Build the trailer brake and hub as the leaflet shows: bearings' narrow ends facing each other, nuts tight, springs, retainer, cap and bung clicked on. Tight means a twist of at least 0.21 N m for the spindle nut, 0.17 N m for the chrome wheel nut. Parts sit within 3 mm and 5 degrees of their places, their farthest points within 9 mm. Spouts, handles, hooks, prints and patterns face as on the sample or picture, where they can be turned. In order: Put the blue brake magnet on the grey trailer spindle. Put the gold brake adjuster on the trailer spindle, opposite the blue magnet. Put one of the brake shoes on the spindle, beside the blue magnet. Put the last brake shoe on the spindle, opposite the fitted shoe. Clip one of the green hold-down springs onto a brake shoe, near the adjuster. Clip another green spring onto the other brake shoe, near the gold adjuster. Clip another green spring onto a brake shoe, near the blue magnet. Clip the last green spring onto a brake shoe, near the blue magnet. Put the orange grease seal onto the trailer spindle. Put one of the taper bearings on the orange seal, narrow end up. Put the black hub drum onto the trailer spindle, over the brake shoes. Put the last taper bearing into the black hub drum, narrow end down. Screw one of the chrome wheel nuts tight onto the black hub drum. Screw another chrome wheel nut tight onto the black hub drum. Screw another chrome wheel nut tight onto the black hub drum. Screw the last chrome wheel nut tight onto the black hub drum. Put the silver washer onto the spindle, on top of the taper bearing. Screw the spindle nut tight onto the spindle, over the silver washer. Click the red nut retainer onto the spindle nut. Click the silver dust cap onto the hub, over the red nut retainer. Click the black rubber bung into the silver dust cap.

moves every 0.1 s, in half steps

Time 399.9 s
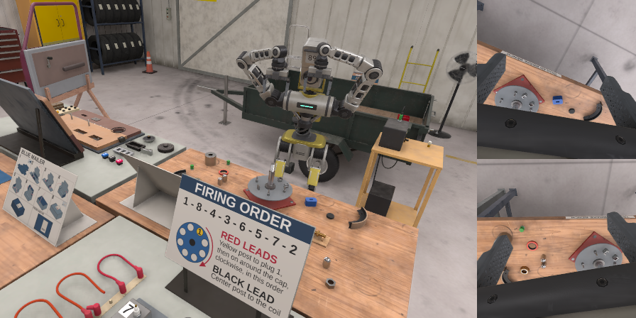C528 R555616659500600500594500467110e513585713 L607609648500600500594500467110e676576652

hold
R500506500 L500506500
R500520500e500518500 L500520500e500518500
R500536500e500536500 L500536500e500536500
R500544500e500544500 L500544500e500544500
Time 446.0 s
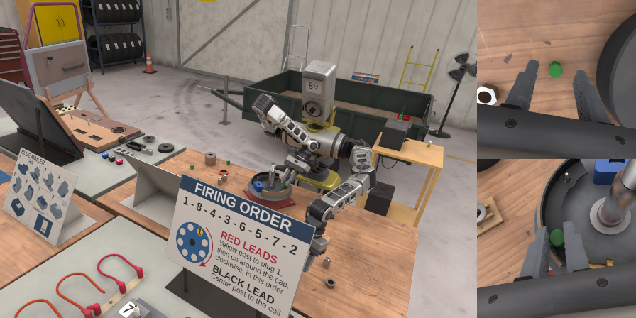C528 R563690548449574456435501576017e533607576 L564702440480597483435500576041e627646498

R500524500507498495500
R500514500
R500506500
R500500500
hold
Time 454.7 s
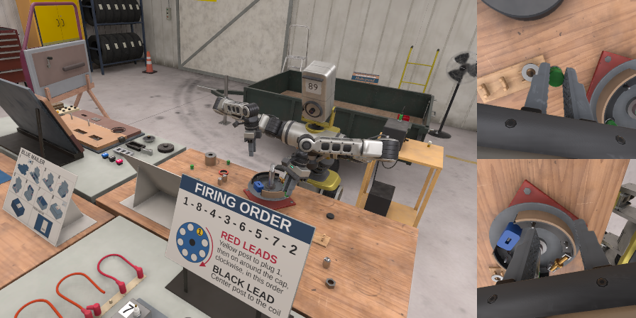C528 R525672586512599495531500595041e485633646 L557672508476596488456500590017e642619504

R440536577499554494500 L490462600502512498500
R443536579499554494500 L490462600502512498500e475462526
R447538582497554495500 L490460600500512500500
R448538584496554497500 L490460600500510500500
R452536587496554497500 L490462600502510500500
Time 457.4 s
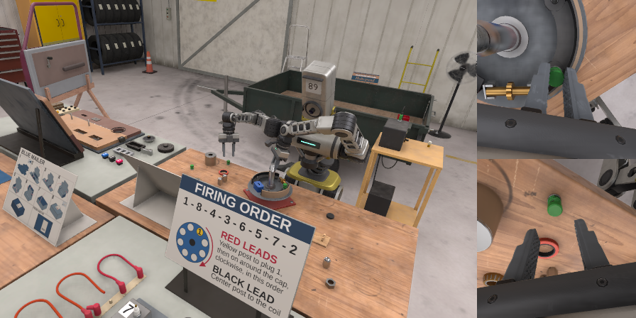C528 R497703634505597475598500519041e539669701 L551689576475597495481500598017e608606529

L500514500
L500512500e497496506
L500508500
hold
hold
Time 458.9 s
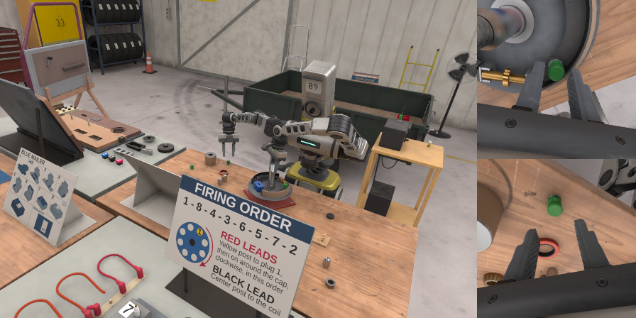C528 R497703634505597475598500519041e539669701 L552689576495600499461499592028e604608529

L504492503505480483500
L502496500501494494472
hold
L498498498500500500500
L498500500
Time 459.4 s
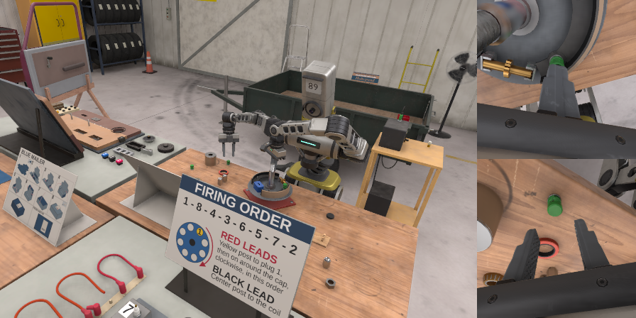C528 R497703634505597475598500519041e539669701 L553688576500600500456500590000e602610530

hold
L500508500
L502514500
L502520500
L500522500
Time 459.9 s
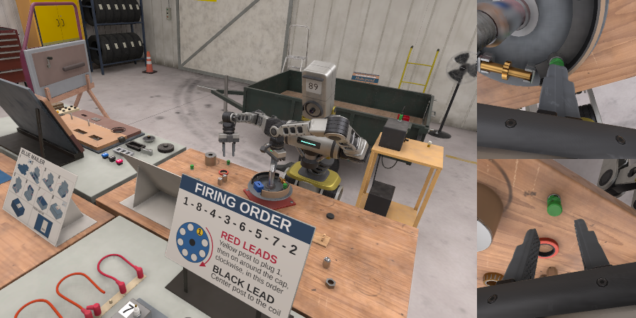C528 R497702634505597475598500519041e539669701 L553690576499600500456500590000e602610530

L500528500
L500532500
hold
L500530500
L500516500
L500504500500500500527
L500498500500500500500
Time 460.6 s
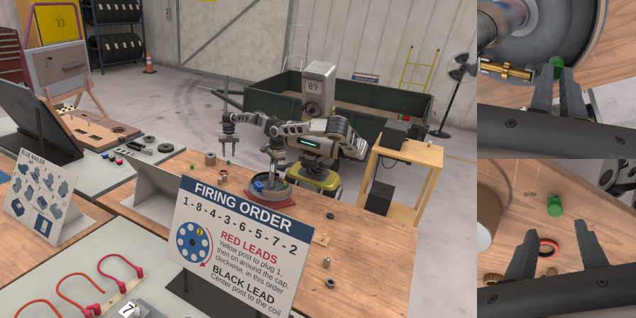C528 R497703634505597475598500519041e539669701 L553690576500600500456500590024e602610530

hold
L500506500
L500516500
L500514500
L500504500500500500473
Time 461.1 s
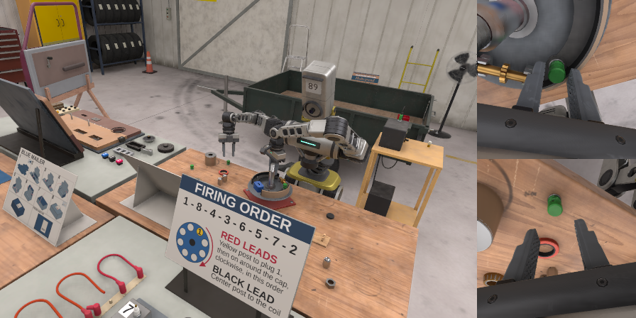C528 R497702634505597475598500519041e539669701 L553692577500600500456500590026e601611530

L500500500
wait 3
L500498500
L500496500
hold
hold
R500510500 L500496500500500500510
R500520500
R502530502
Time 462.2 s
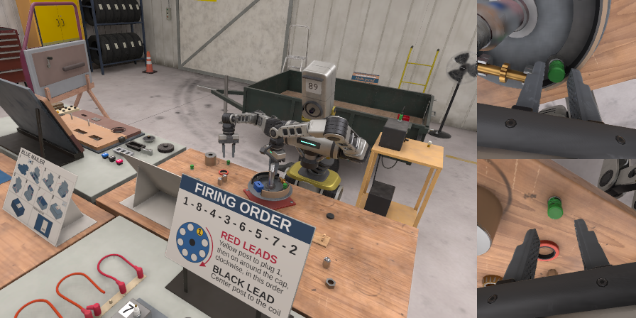C528 R497705634505597475598500519041e540669701 L553691577500600500456500590027e601611530

R502538502e514512500
R502534500 L500500500
R500522500
R500510500
hold
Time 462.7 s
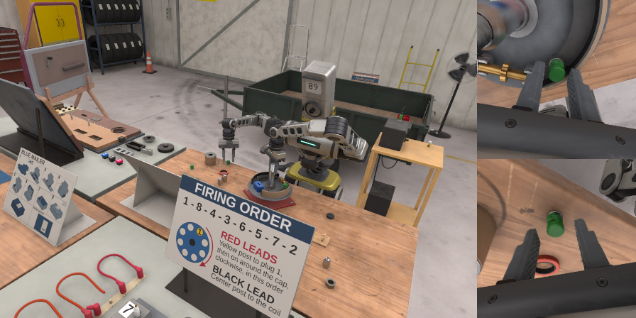C528 R497712635505597475598500519041e542670701 L553691577500600500456500590027e601611530

hold
R500500500500500500460
hold
hold
hold
L500498500
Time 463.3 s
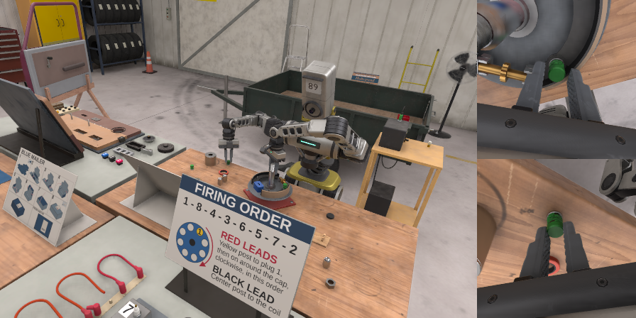C528 R497712635505597475598500519017e542670701 L553691577500600500456500590027e601611530

L500484500
R500498500 L500468498
R500484500 L506452489
R500464498 L514442476
R506442487500492500500e474492497 L531448451
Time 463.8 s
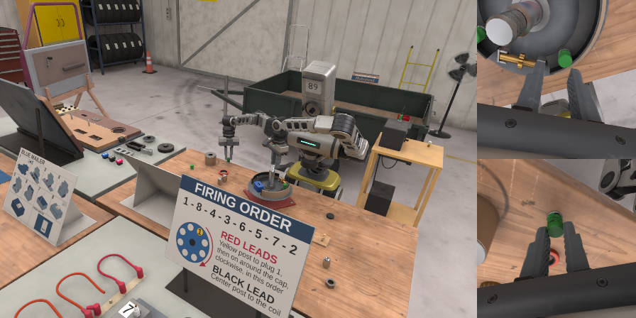C528 R497706634505597475598500520017e541669701 L555680573500600500456500590027e607607528

R517428473500484500500e457492492 L548464427
R529426450500472500500e433470486 L556482413
R539436430500462500500e414452479 L557494409
R547450417500454498500e397458463 L553498406
R552460412500450498500e386468445 L547500405
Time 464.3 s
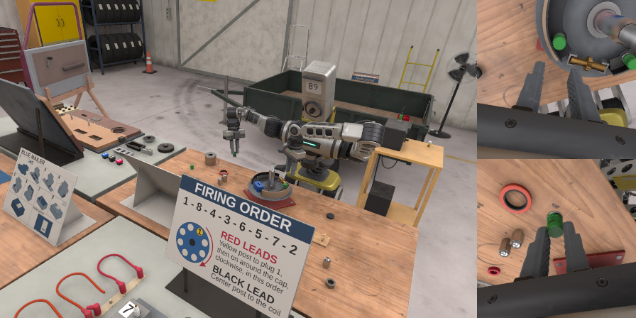C528 R507689617513597478586500551017e521661696 L570676548500600500456500590027e629608513

R553470408498450500500e383472424 L540500401
R551476408498450500500 L532500400
R553478408500448498500 L523500396
R553480408500448498500 L515500393
R553482406498448500500 L509502392
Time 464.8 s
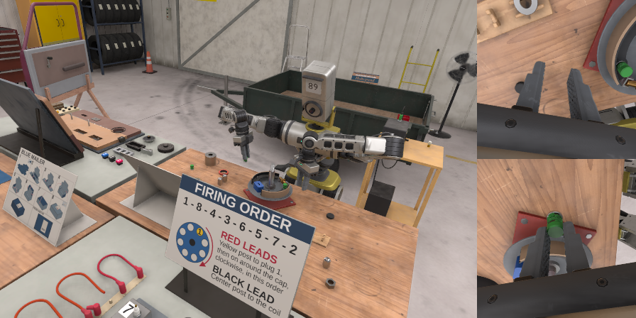C528 R522682592522597487551499586017e490652668 L577676519500600500456500590027e646616505

R553484406498446500500 L503502393
R551492408498448500500 L500508396e510518492
R548500413498452500500e479474366 L501514405
R538512434498462500500e491486403 L501520427
R524522458498474500500 L500524453
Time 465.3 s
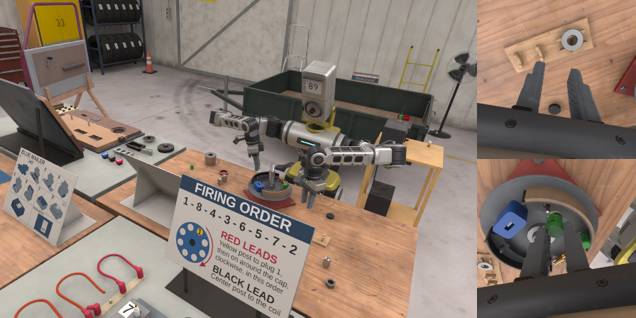C528 R534683570526597497511500599017e480645631 L577680495500600501456500590027e649622502

R512522480500488500500 L498520479
R503512494 L497512493
R500506500 L500506500
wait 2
L500500500
hold
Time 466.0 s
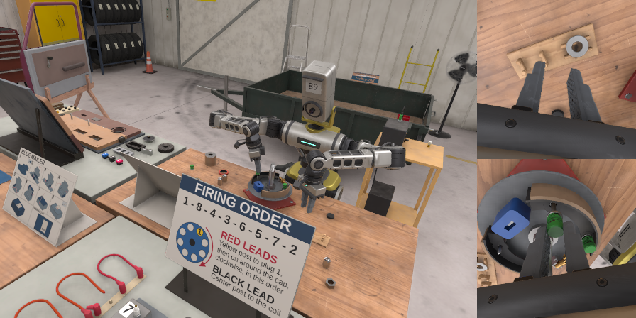C528 R535685568526597498508500600017e480646627 L577682493500600500456500590027e649624501

R498506500
R498514502500498500500
R500516502
R500514500
R500514498
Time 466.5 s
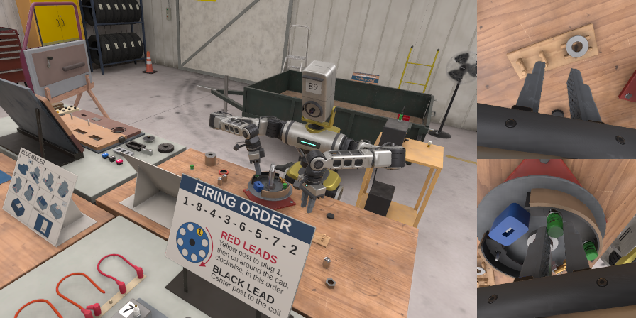C528 R535689568526597498507500600017e480647628 L577682493500600500456500590027e649624501

R500514500
R500514500
R500510500
R500506500
hold
hold
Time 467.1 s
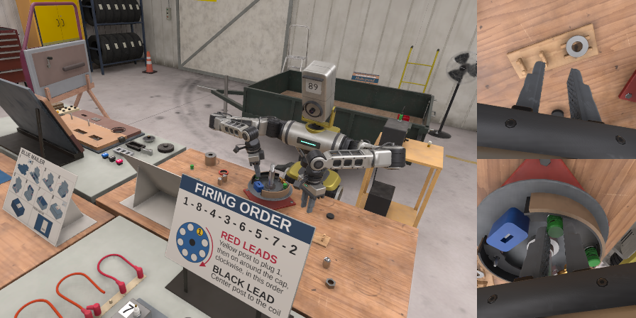C528 R535691568526597498507500600017e480649628 L577682493500600500456500590027e649624501

R500502502500500500510
hold
hold
hold
R498496498501500508500
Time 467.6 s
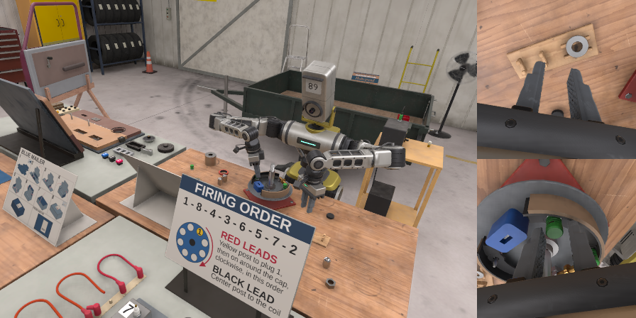C528 R535692568526597498507501600027e480649628 L577682493500600500456500590027e649624501

R496492499502500521500
R494488499503500531500
R494488499502500535500
R494490501501500527500
R498492502502500513500
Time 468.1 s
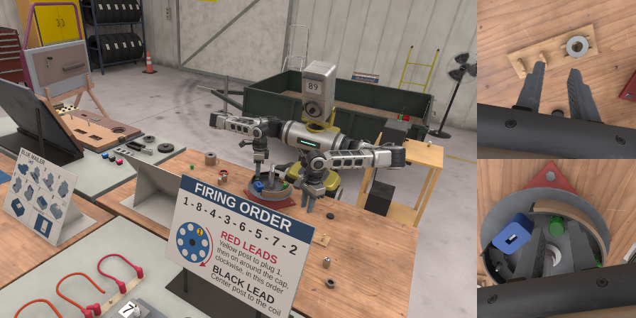C528 R533689568501600499507501600027e482643619 L577682493500600500456500590027e649624501

R500496500502500502473
hold
R500500500
hold
R500504500
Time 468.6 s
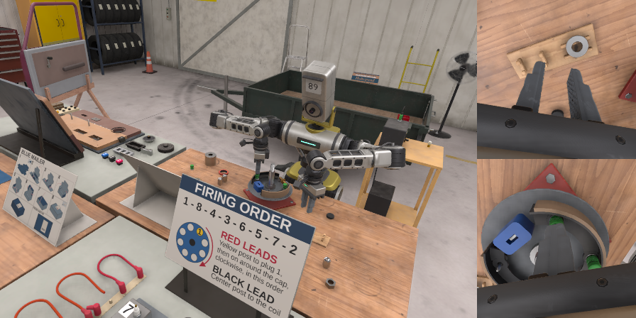C528 R533688568500600500507500600000e482642618 L577682493500600500456500590027e649624501

R500510500
R500516500
R500520500
R500524500
R500530500
